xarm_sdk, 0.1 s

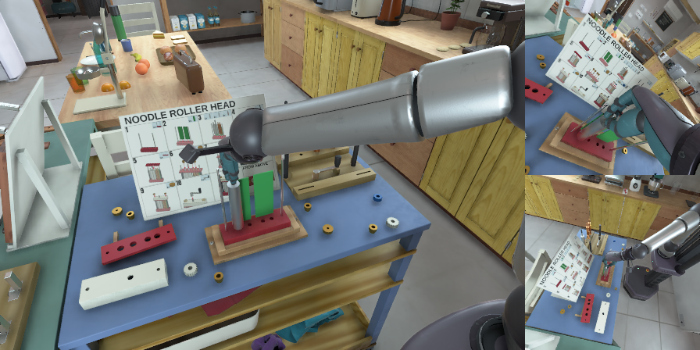R 543 325 216, 16 0 -99, 99 -2 16, 0, tips 15 39 124, 24 52 126, 6 56 125, -10 43 56, -22 42 51. Base. Camera -2 435 645, 75 -25 -61, -34 -94 -3
arm.set_servo_cartesian([543.0, 324.8, 215.8, 170.5, 0.1, 88.9])
arm.set_gripper_position(0)
arm.move_thumb(14.9, 39.0, 124.1)
arm.move_index(23.6, 52.2, 125.5)
arm.move_middle(6.2, 55.8, 124.8)
arm.move_ring(-10.3, 43.0, 56.2)
arm.move_little(-22.1, 42.0, 50.9)
base.move(0.0, 0.0, 0.0)

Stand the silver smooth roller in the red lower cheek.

arm.set_servo_cartesian([544.2, 324.1, 210.9, 170.5, 0.1, 88.9])
arm.move_thumb(14.9, 49.1, 120.5)
arm.move_index(22.6, 48.7, 124.2)
arm.move_middle(5.7, 49.2, 122.2)
arm.move_ring(-10.5, 43.2, 56.1)
arm.move_little(-21.8, 42.0, 50.8)
